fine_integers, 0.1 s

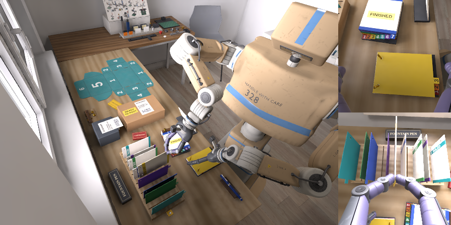R 498 -186 188, 56 -14 -82, -25 -97 -1, 0, tips 0 -6 145, 0 7 145. L 337 -99 85, -10 -60 -79, -98 18 0, 126, tips 0 90 135, 0 -90 136. Base. Camera 861 110 914, -52 -45 -72, -70 71 7
49753,-18574,18799,29071,-3795,9243,0,0,-610,14507,0,701,14522,33708,-9878,8459,16576,-19828,5670,12610,0,9043,13545,0,-9018,13616,0,0,0

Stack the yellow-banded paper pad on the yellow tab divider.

48969,-17781,22964,29417,-3697,9198,0,0,1190,13507,0,-1999,12922,37891,-8485,11788,16621,-17326,7202,12610,0,9075,13488,0,-9011,13625,-4,-2,-1
